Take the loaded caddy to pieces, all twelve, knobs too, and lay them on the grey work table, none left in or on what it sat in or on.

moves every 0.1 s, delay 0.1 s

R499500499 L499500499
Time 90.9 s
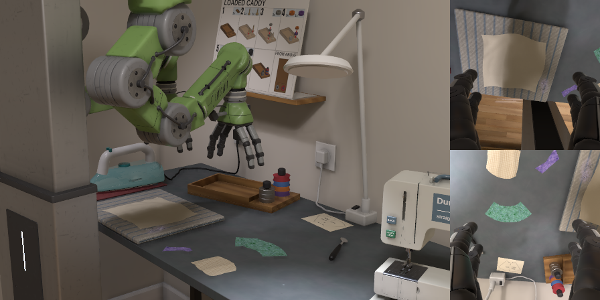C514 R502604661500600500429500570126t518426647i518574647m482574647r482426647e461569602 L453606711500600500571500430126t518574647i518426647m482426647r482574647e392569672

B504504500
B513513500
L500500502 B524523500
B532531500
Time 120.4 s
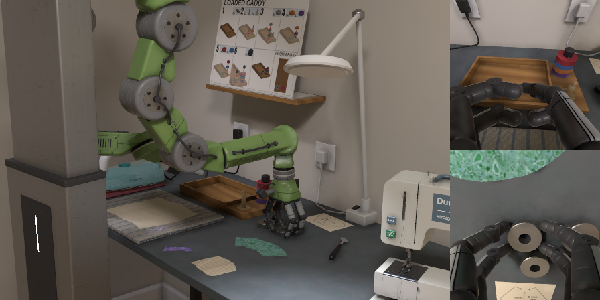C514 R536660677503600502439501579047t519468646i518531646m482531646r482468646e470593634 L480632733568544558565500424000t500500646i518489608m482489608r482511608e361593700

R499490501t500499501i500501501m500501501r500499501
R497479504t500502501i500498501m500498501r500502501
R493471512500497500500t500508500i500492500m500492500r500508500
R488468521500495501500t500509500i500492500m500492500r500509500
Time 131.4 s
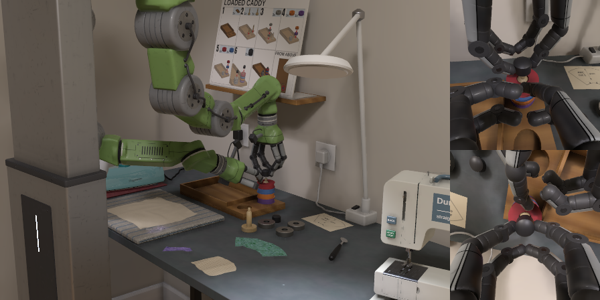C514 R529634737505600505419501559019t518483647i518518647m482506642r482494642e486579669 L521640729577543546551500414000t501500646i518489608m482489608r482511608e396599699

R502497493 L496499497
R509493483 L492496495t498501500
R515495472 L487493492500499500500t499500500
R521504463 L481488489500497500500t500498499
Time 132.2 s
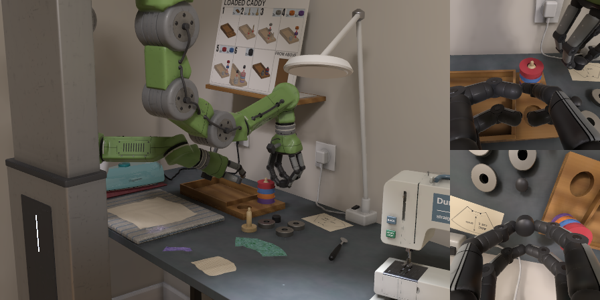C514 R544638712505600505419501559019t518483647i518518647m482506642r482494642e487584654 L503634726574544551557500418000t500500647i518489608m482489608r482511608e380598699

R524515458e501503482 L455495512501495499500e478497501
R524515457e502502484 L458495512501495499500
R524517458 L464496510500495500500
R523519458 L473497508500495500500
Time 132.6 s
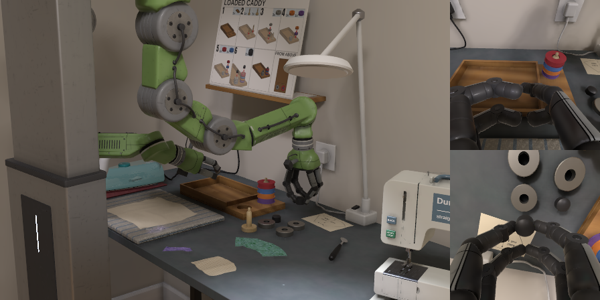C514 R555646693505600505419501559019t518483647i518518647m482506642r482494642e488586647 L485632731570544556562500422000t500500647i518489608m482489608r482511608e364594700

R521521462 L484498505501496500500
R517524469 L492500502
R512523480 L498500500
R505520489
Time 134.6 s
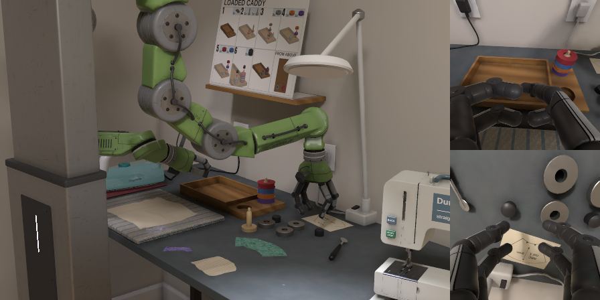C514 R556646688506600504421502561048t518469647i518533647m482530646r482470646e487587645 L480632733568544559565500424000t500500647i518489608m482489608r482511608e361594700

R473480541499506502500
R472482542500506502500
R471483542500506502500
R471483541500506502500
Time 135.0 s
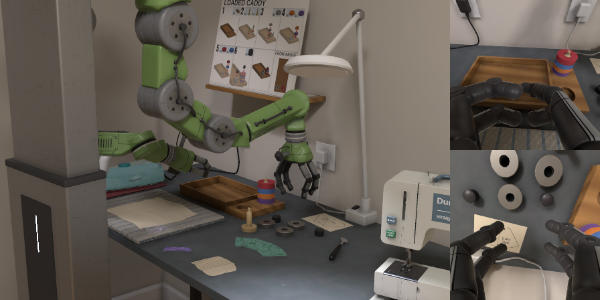C514 R543637709504600502427501569056t518464647i518536647m482536646r482464646e486584652 L481632733568544559565500424000t500500647i518489608m482489608r482511608e362594700

R472483541500506502500
R472484541499506502500
R473487540499506502500
R476492536500506502500
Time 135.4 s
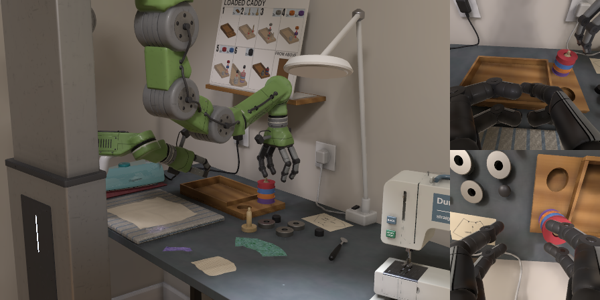C514 R532632725502600500433501574056t518464647i518536647m482536646r482464646e486580663 L480632733568544559565500424000t500500647i518489608m482489608r482511608e362594700

R482501526500507502500
R488508515500506502500
R494507507501503501500
hold
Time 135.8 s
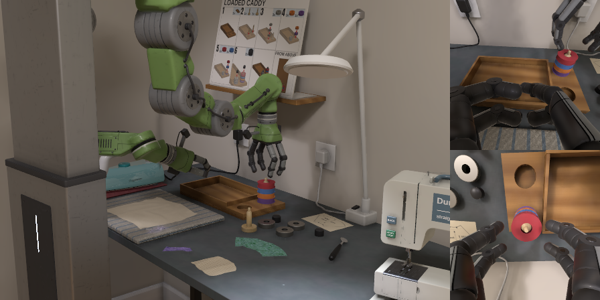C514 R527634734500600500439500580056t518464647i518536647m482536646r482464646e486579669 L480632733568544559565500424000t500500647i518489608m482489608r482511608e361594700

hold
hold
hold
hold
R501512500
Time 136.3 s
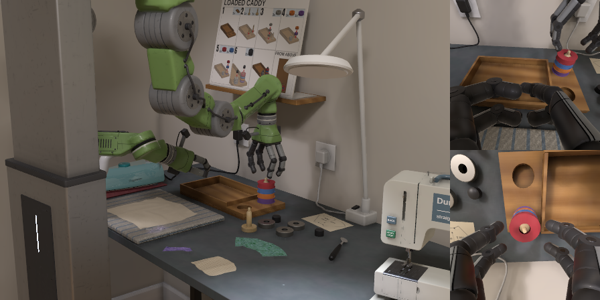C514 R527634734500600501439500580056t518464647i518536647m482536646r482464646e486579668 L480632733568544559565500424000t500500647i518489608m482489608r482511608e361594700

R502523500t500503500i500497500m500497500r500503500
R501522500t500509500i500491500m500492500r500508500
R500516499t500512500i500488500m500488500r500512500
R500508499t500512500i500488500m500488500r500512500
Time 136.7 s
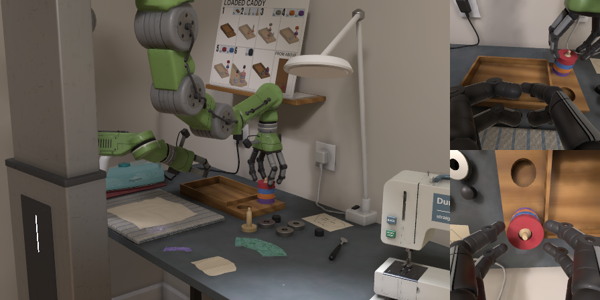C514 R528642734500600500439500580046t518470647i518531647m482532646r482469646e487581669 L480632733568544559565500424000t500500647i518489608m482489608r482511608e361594700

Rt500502499i500496499m500497500r500503500
Rt500507497i500488496m500491497r500508497
Rt500513495i500479493m500482494r500517494
Rt500511497i500484495m500487496r500514496
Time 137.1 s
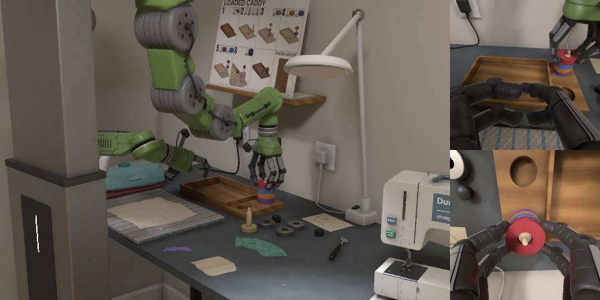C514 R528643734500600500439500579038t519473646i518527646m482526646r482474646e486582668 L480632733568544559565500424000t500500647i518489608m482489608r482511608e361594700

R500498500r500513496
R499490499
R499482499
R499479499t500511497i500483495m500487496r500514496
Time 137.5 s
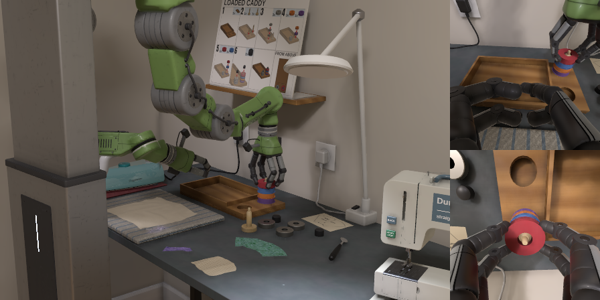C514 R528640734500600501439499579038t519473646i518527646m482526646r482474646e486581668 L480632733568544559565500424000t500500647i518489608m482489608r482511608e361594700

R500481499t500513496i500481494m500484495r500516495
R500488499t500511497i500484495m500487496r500514496
Rt500510497i500485496m500488497r500513497
hold
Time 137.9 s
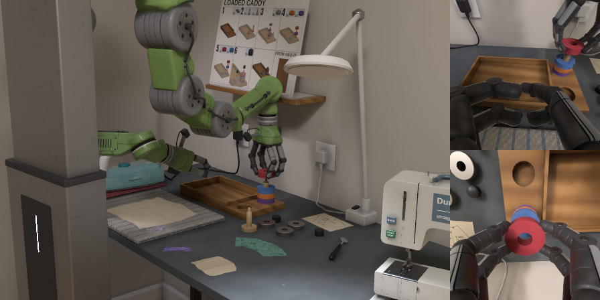C514 R527634734500600501439499579037t519473646i518527646m482526646r482474646e487579669 L480632733568544559565500424000t500500647i518489608m482489608r482511608e361594700

Rr500513496
R500498497
R504494487
R510491474e499499484 Le500501500
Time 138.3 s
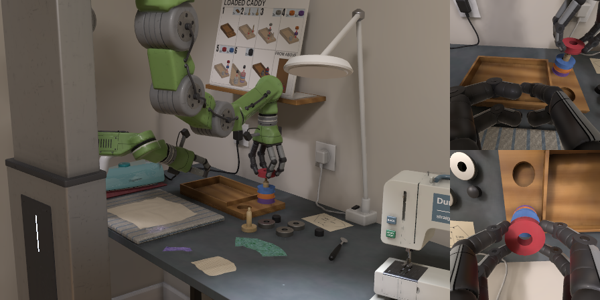C514 R528633732500600501439500579037t519473646i518527646m482526646r482474646e486580667 L480632733568544559565500424000t500500647i518489608m482489608r482511608e361594700

R514498460t499511497i500484495m500487496r500514496
R517508451t499513496i500481494m500484495r500516495
R519514448t500514495i500479493m500482494r500519494
R520515449t500515495i500478492m500481493r500520493
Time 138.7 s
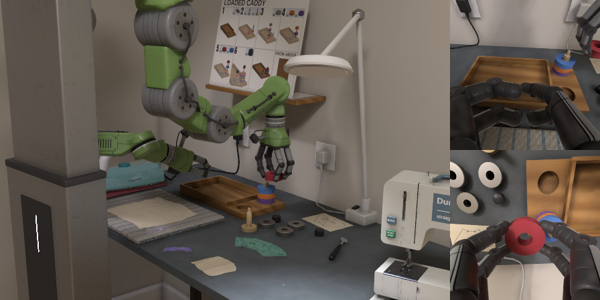C514 R536635712500600501439499579037t518474646i518527646m482525646r482474646e485583655 L480632733568544559565500424000t500500647i518489608m482489608r482511608e361594700

R519516450
R519516450m500481494
R518516449
R518516449
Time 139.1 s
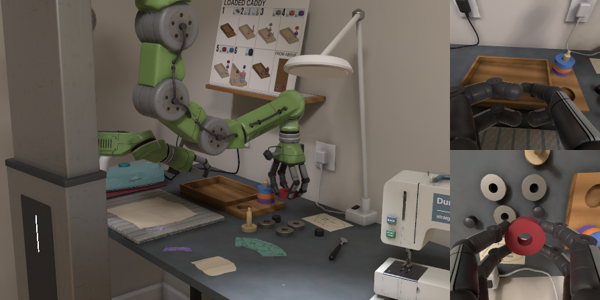C514 R544642690500600501439499579037t519474646i518527646m482525646r482474646e482587644 L481632733568544559565500424000t500500647i518489608m482489608r482511608e361594700

R518517450
R518519451
R516522457
R512525466
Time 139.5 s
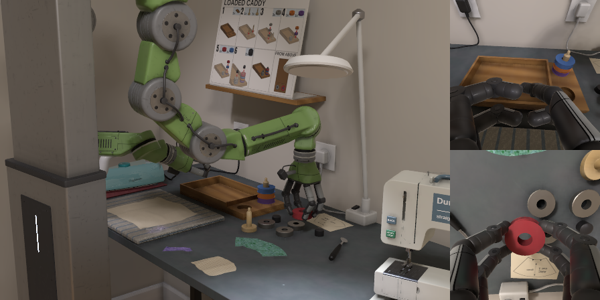C514 R552651670499600501439498579037t519474646i518527646m482525646r482474646e481589638 L481632733568544559565500424000t500500647i518489608m482489608r482511608e361594700

R507524479
R503520490t500511497i500483495m500486496r500515496
R501513496t500504499i500494499m500495499r500505499
R500505499t500499500i500501500m500501500r500499500
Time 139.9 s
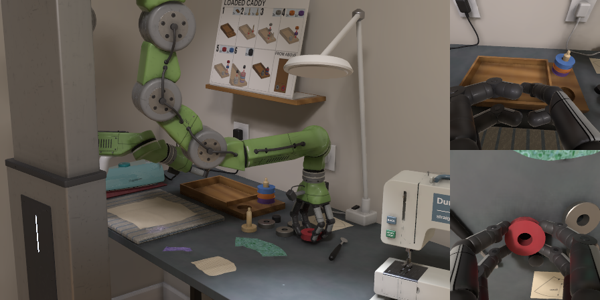C514 R554660663499600501439499579037t519474646i518527646m482525646r482474646e482591637 L481632733568544559565500424000t500500647i518489608m482489608r482511608e361594700

Rt500499500i500501500m500501500r500499500
Rt500498500i500502500m500501500r500499500
Rt500498500i500502500m500502500r500498500
Rt500494500i500506500m500506500r500494500
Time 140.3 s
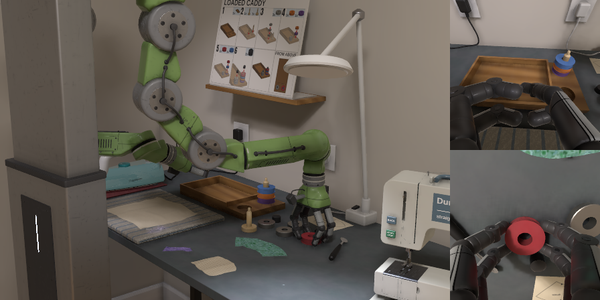C514 R554660663500600501439499579043t519471646i518529646m482528646r482472646e482591637 L480632733568544559565500424000t500500647i518489608m482489608r482511608e361594700

Rt500493500i500509500m500509500r500492500
Ri500509500
R499499500i500505500
R498499501i500501500
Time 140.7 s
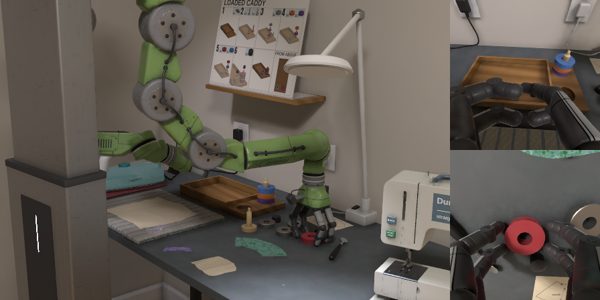C514 R554660663500600501439499579058t519464646i518538646m482536646r482465646e482591637 L481632733568544559565500424000t500500647i518489608m482489608r482511608e361594700

Ri500499500
hold
Ri500499500
R500499499
R499494501
R498484503
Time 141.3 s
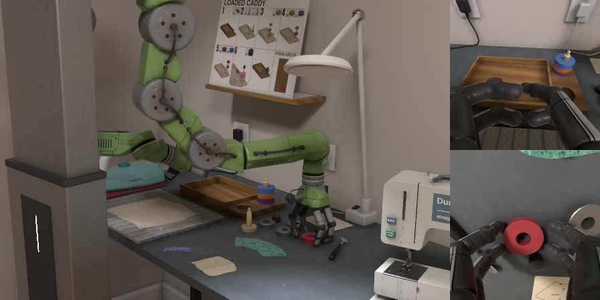C514 R554660664500600501439499580057t519464646i518537646m482536646r482464646e482591637 L481632733568544559565500424000t500500647i518489608m482489608r482511608e361594700

R495476510
R490471521
R486472532
R484477540
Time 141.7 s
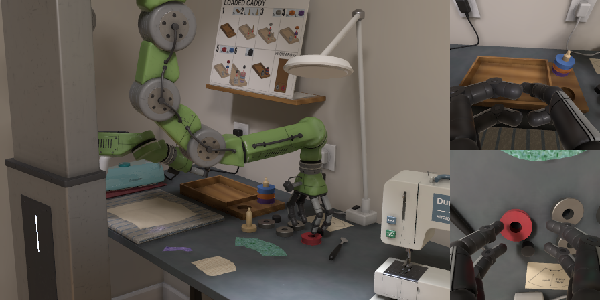C514 R551649671501600501439500579057t519464646i518537646m482536646r482464646e481589639 L481632733568544559565501424000t500500647i518489608m482489608r482511608e361594700

R483482544
R483484546
R482484546
R481484545
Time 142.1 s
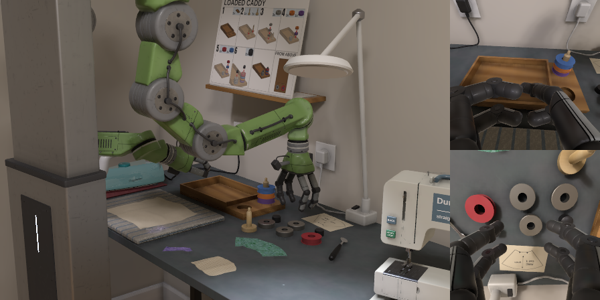C514 R544642690500600500439500580057t519464646i518537646m482536646r482464646e482587645 L481632733568544559565500424000t500500647i518489608m482489608r482511608e362594700

R481485545
R482485545
R482484545
R482484545
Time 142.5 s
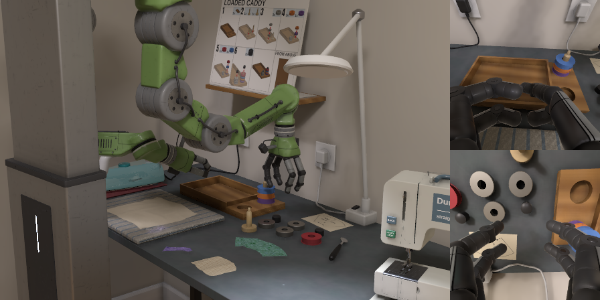C514 R536635710500600500439500580057t519464646i518537646m482536646r482464646e485583656 L480632733568544559565500424000t500500647i518489608m482489608r482511608e361594700

R483487544
R483491541
R486497533
R491506522
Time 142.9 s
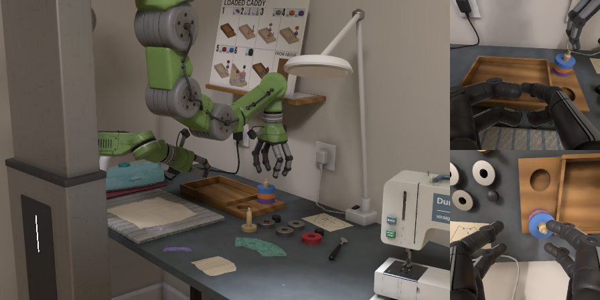C514 R529631731500600500439500580057t519464646i518537646m482536646r482464646e487579667 L480632733568544559565500424000t500500647i518489608m482489608r482511608e361594700

R495509512
hold
R499501499
hold
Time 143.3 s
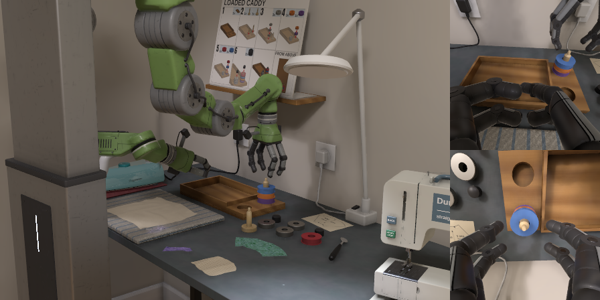C514 R527633734500600500439500579057t519464646i518537646m482536646r482464646e487579669 L480632733568544559565500424000t500500647i518489608m482489608r482511608e361594700

hold
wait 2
R500499499
hold
hold
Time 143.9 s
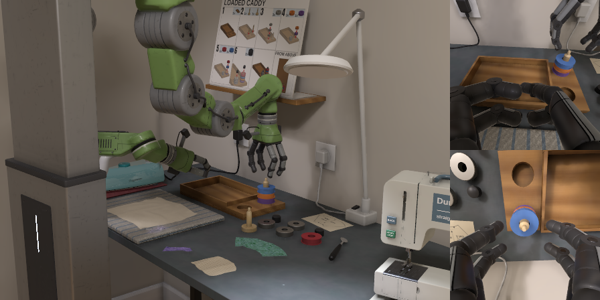C514 R527633734500600501439500579057t519464646i518537646m482536646r482464646e487579669 L480632733568544559565500424000t500500647i518489608m482489608r482511608e361594700

R500511499
R500523499
R500526499
R500522499t500502500i500497500m500498500r500502500
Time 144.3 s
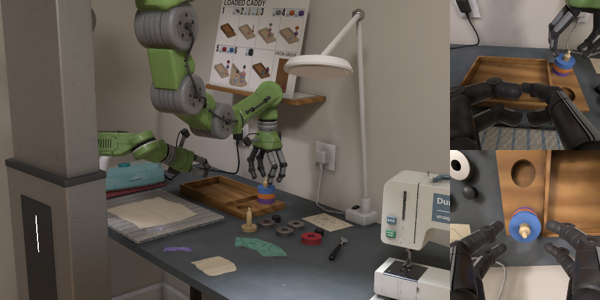C514 R528642734500600500439500580057t519464646i518537646m482536646r482464646e487581669 L480632733568544559565500424000t500500647i518489608m482489608r482511608e361594700

R500517498t500508500i500492500m500492500r500508500
R499512499t500512500i500488500m500488500r500512500
R499505499t500512500i500488500m500489500r500512500
R499501499t500501500i500498500m500498500r500502500
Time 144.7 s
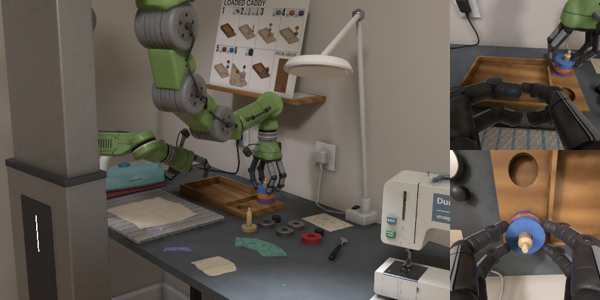C514 R527647734500600500439500580039t519473647i518529647m482527646r482473647e486583668 L480632733568544559565500424000t500500647i518489608m482489608r482511608e361594700

Rt499505498i500490497m500492498r500508498
Rt499512496i500481494m500483495r500516495
Rt500516495i500477492m500479493r500521493
R500497499t500515495
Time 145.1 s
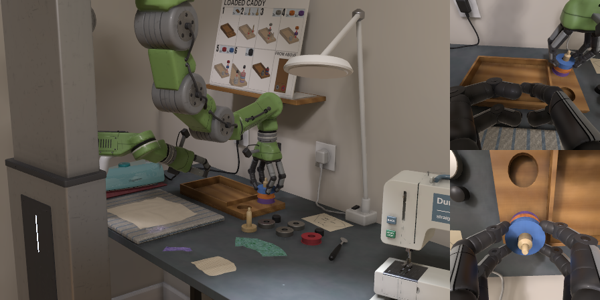C514 R527647734500600500439500579037t518474646i518527646m482526646r482474646e486583668 L480632733568544559565500424000t500500647i518489608m482489608r482511608e361594700

R500486499t500510497i500486496m500488497r500513496
R500475500
R500471499i500485496m500487497r500514496
R499472499t500512496i500482495m500484495r500517495e501488502 Le500501500
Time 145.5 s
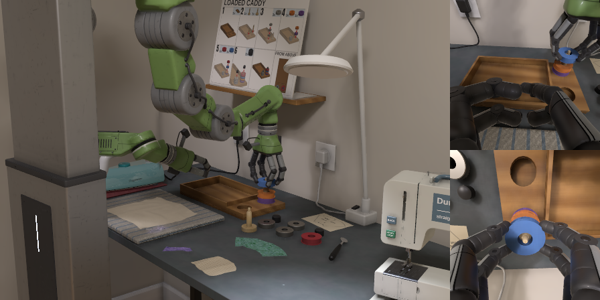C514 R528638734500600501439499579037t519474646i518527646m482526646r482474646e486581668 L480632733568544559565500424000t500500647i518489608m482489608r482511608e361594700

R499482499t500514496i500480494m500482494r500519494
Rt500514495i500479493m500480493r500520493
Rt500512497i500482495m500484496r500516495
R500499500t499509497i500486496m500488497r500513496
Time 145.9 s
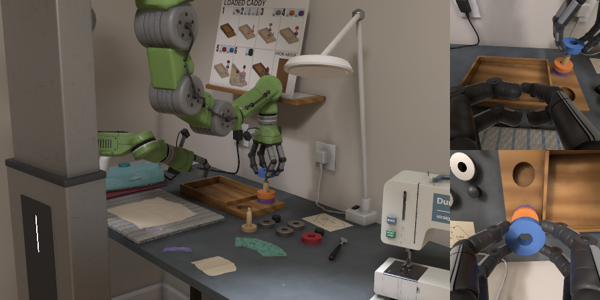C514 R527634734500600501439500579037t519474646i518527646m482526646r482475646e486579668 L480632733568544559565500424000t500500647i518489608m482489608r482511608e361594700

hold
hold
R502493488
R506489475
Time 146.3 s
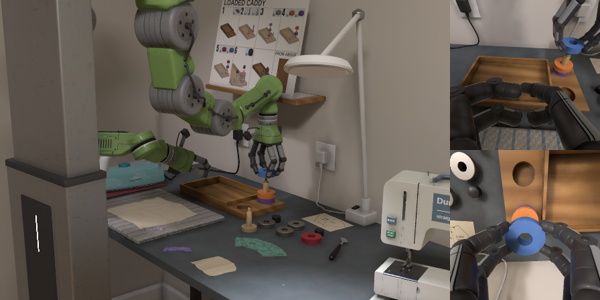C514 R528632731500600501439499579037t518474646i518527646m482526646r482474646e486579667 L480632733568544559565500424000t500500647i518489608m482489608r482511608e361594700

R509496462t500510497i500485496m500486496r500514496
R511504454t500512497i500482495m500484495r500516495
R512509451t500514496i500480494m500482494r500519494
R513512451i500479493m500481493r500520493
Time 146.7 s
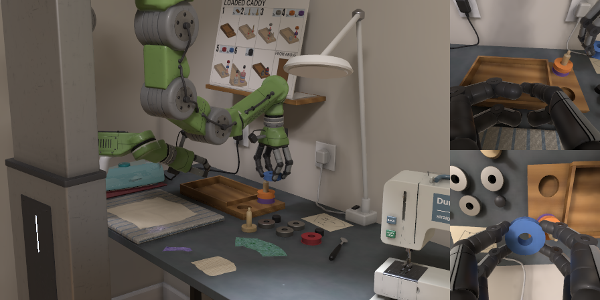C514 R532633714500600501439499579037t519474646i518527646m482526646r482474646e483583655 L480632733568544559565500424000t500500647i518489608m482489608r482511608e361594700

R513513451
R512512451m500481494
R511512451
R512512451
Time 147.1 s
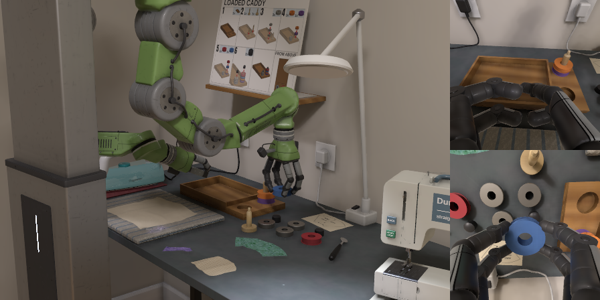C514 R538640690500600501439499579037t519474646i518527646m482525645r482475646e479587643 L480632733568544559565500424000t500500647i518489608m482489608r482511608e361594700

R512512451
R512513451
R512512452
R512512452
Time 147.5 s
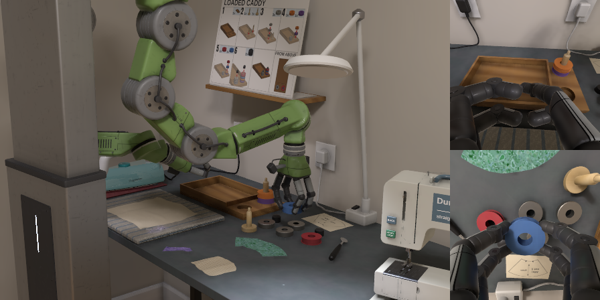C514 R543645672500600501439499579037t519474646i518527646m482525645r482475646e475589636 L480632733568544559565500424000t500500647i518489608m482489608r482511608e361594700

R512514452
R511517454
R509520461
R507522470
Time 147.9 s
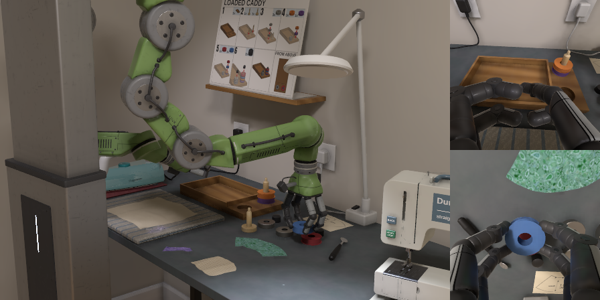C514 R548652652499600502439498579037t519474646i518527646m482525645r482475646e474590632 L480632733568544559565500424000t500500647i518489608m482489608r482511608e361594700

R504522482
R501518492t500511497i500484496m500486496r500515496
R500511497t500504499i500495499m500495499r500505499
R499505499t500499500i500501500m500501500r500499500
